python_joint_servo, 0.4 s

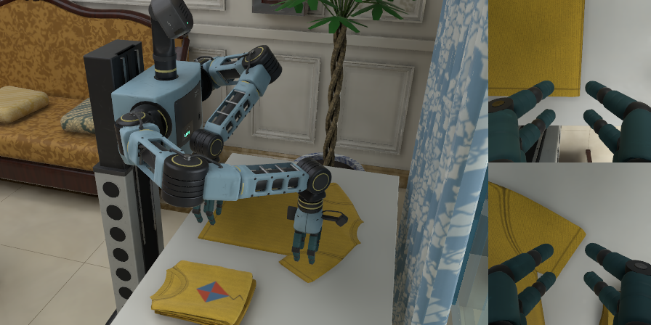R joints 94 48 -103 92 -88 80 -45, 513 -236 839, 0 0 -100, -2 -100 0, 33, tips 19 -25 131, 19 24 131, -19 24 131, -19 -24 131. L joints 114 -21 -108 101 -71 61 22, 223 -149 839, 0 0 -100, -1 -100 0, 32, tips 19 24 131, 19 -24 131, -19 -24 131, -19 24 131. Torso joints 617. Base. Camera 637 -1226 1623, -25 85 -47, 96 28 0
right.servo_j([1.644, 0.834, -1.802, 1.604, -1.529, 1.392, -0.787])
right.gripper.move(0.033)
right.move_thumb(0.019, -0.025, 0.131)
right.move_index(0.019, 0.024, 0.131)
right.move_middle(-0.019, 0.024, 0.131)
right.move_ring(-0.019, -0.024, 0.131)
left.servo_j([1.988, -0.360, -1.884, 1.756, -1.232, 1.067, 0.388])
left.gripper.move(0.032)
left.move_thumb(0.019, 0.024, 0.131)
left.move_index(0.019, -0.024, 0.131)
left.move_middle(-0.019, -0.024, 0.131)
left.move_ring(-0.019, 0.024, 0.131)
torso.move(0.617)
base.move(0.000, 0.000, 0.000)

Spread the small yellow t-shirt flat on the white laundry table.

right.servo_j([1.602, 0.824, -1.820, 1.598, -1.555, 1.343, -0.646])
left.servo_j([1.907, -0.376, -1.923, 1.740, -1.312, 1.063, 0.415])
left.move_index(0.019, -0.025, 0.132)
left.move_middle(-0.019, -0.025, 0.132)
left.move_ring(-0.019, 0.025, 0.131)
